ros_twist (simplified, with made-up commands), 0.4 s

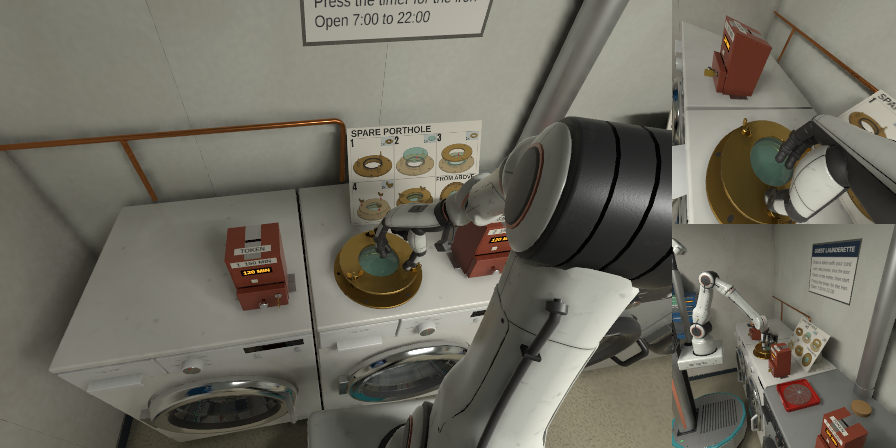R 523 -63 926, -3 5 -100, 72 69 1, 46, tips 24 30 177, 34 97 178, 8 98 178, -14 58 94, -30 56 85. Base. Head -6 46. Camera 20 148 1587, 69 -7 -72, -10 -99 0

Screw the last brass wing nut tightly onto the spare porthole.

twist: {linear: {x: -0.025, y: 0.007, z: 0.067}, angular: {x: 0.00, y: -0.05, z: -0.01}}
gripper: {position: 0.032}
thumb: {thumb_x: -0.004, thumb_y: 0.004, thumb_z: -0.001}
index: {index_x: 0.000, index_y: 0.000, index_z: 0.000}
middle: {middle_x: 0.000, middle_y: 0.000, middle_z: 0.000}
ring: {ring_x: 0.000, ring_y: 0.000, ring_z: 0.000}
little: {little_x: 0.000, little_y: 0.000, little_z: 0.000}
cmd_vel: {linear: {x: 0.000, y: 0.000}, angular: {z: 0.000}}
head: {pan: 0.00, tilt: 0.00}
